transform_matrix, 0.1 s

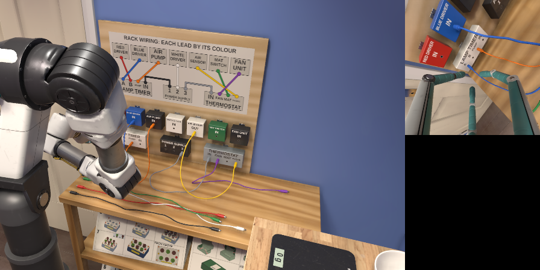R 615 87 889, 78 -10 -62, -62 8 -78, 41, tips 0 -27 199, 23 13 200, -23 13 199. Base. Camera -521 -508 1629, 86 12 -50, 17 -99 4
matrix: -0.130 -0.616 0.777 0.615 -0.992 0.083 -0.100 0.087 -0.002 -0.783 -0.622 0.889; gripper: 0.041; thumb: 0.000 -0.027 0.199; index: 0.023 0.013 0.200; middle: -0.023 0.013 0.199
base: 0.000 0.000 0.000

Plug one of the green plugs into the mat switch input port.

matrix: 0.081 -0.627 0.775 0.588 -0.997 -0.054 0.061 0.094 0.004 -0.777 -0.629 0.908; thumb: 0.000 -0.026 0.199; middle: -0.024 0.013 0.199
